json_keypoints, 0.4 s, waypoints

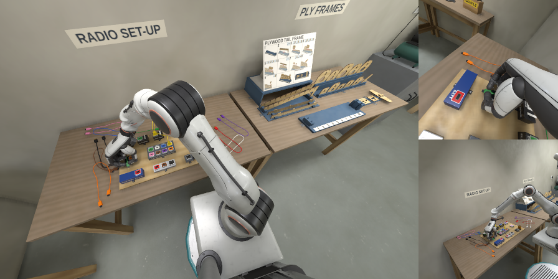R 440 481 25, -22 -3 -98, -10 99 -1, 0, tips 25 52 155, 26 81 157, 9 63 92, -14 60 81, -31 59 74. Base. Camera 12 140 714, 57 -15 -81, -25 -97 0
{"arm": {"points": [466.0, 484.4, 141.6, 440.6, 471.0, 24.6, 438.5, 490.9, 24.5], "thumb": [24.7, 51.6, 154.7], "index": [25.6, 81.1, 156.9], "middle": [9.4, 63.1, 91.8], "ring": [-14.4, 60.1, 81.5], "little": [-31.2, 58.6, 73.9]}, "base": [0.0, 0.0, 0.000]}

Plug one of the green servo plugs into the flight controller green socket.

{"arm": {"points": [469.3, 484.5, 132.0, 443.9, 471.2, 15.0, 441.8, 491.1, 14.9], "thumb": [25.0, 55.4, 152.9], "index": [25.7, 78.0, 155.6], "middle": [9.4, 63.1, 93.8], "ring": [-14.3, 59.4, 83.6], "little": [-30.3, 57.7, 75.3]}, "base": [0.0, 0.2, 0.000]}
